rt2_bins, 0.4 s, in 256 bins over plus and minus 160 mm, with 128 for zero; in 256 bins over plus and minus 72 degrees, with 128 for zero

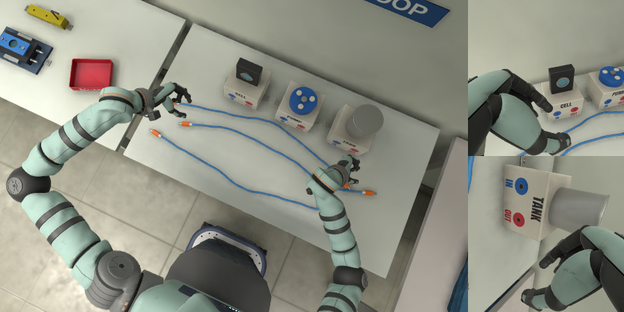R 576 -240 157, 6 -77 -64, 97 19 -14, 20, tips 13 15 105, 13 59 105, 5 37 63. L 510 287 325, 1 -62 -78, -99 -13 10, 20, tips 13 -15 105, 13 -59 105, 5 -37 62. Base. Camera 287 47 1214, 17 7 -98, 41 -91 0

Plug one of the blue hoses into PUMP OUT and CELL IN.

0 128 128 116 128 128 116 202 128 128 129 127 135 130 128 128 128 139 145 96 157 135 128 202 128 128 129 127 121 130 128 129 129 128 128 128
